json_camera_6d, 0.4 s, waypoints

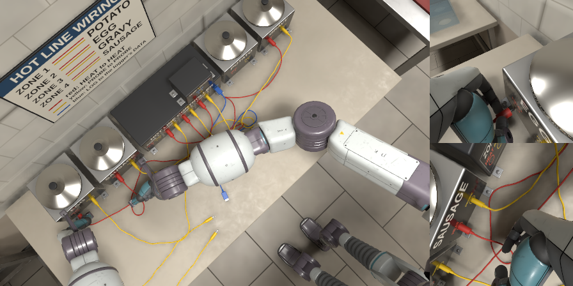R -271 198 1164, -74 57 37, 30 -21 93, 14, tips 24 34 133, 26 83 135, 9 54 93. L -466 274 1200, 11 -30 95, 79 -55 -27, 1, tips 28 -42 133, 27 -71 136, 9 -56 79. Base. Camera 1260, -2 -17 -98
{"right": {"position": [-0.271, 0.198, 1.164], "rotation": [-0.604, -0.797, 0.011, 0.300, -0.214, 0.930], "gripper": 0.014, "thumb": [0.024, 0.034, 0.133], "index": [0.026, 0.083, 0.135], "middle": [0.009, 0.054, 0.093]}, "left": {"position": [-0.466, 0.274, 1.200], "rotation": [-0.597, -0.783, -0.176, 0.794, -0.546, -0.266], "gripper": 0.001, "thumb": [0.028, -0.042, 0.133], "index": [0.027, -0.071, 0.136], "middle": [0.009, -0.056, 0.079]}, "base": [0.000, 0.000, 0.000]}

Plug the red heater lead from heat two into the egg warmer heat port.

{"right": {"position": [-0.271, 0.198, 1.164], "rotation": [-0.604, -0.797, 0.012, 0.300, -0.214, 0.930], "gripper": 0.014, "thumb": [0.024, 0.034, 0.133], "index": [0.026, 0.083, 0.135], "middle": [0.009, 0.054, 0.092]}, "left": {"position": [-0.474, 0.266, 1.202], "rotation": [-0.630, -0.755, -0.182, 0.772, -0.582, -0.256], "gripper": 0.000, "thumb": [0.027, -0.051, 0.129], "index": [0.028, -0.063, 0.131], "middle": [0.009, -0.056, 0.079]}, "base": [0.000, 0.000, 0.000]}
